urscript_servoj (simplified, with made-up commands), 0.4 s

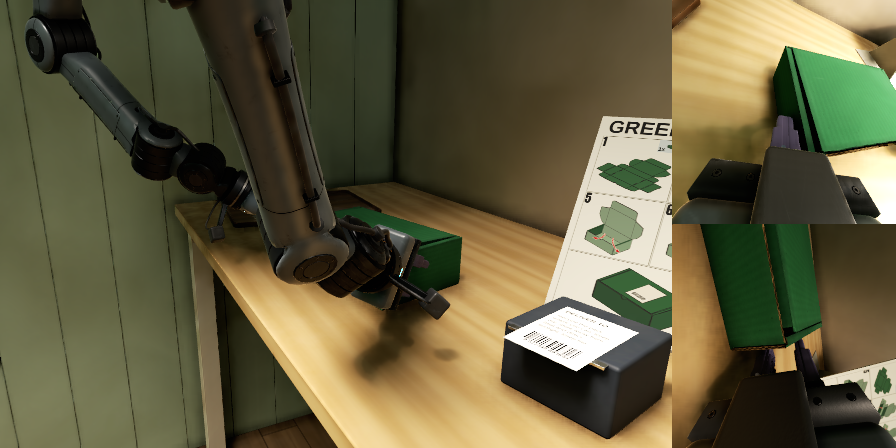R joints 5 37 -70 71 29 11 -37, 406 -189 52, 78 46 -41, 44 6 90, 30. L joints -6 24 -61 81 34 -14 42, 364 93 52, 78 -23 -58, -13 -97 21, 0. Torso joints 640. Base. Camera -12 -736 322, 46 85 -28, 88 -48 0
right: servoj([0.0853, 0.6485, -1.2276, 1.2321, 0.5118, 0.1955, -0.6457])
right: rq_move(174)
left: servoj([-0.1107, 0.4153, -1.0614, 1.4206, 0.5886, -0.2403, 0.7391])
left: rq_move(255)
set_torso([0.640])
set_base([0.000, 0.000, 0.0000])

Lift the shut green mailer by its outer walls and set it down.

right: servoj([0.1029, 0.6858, -1.2291, 1.3060, 0.4575, 0.1176, -0.6363])
left: servoj([-0.0916, 0.4408, -1.0607, 1.4772, 0.5404, -0.3287, 0.7682])
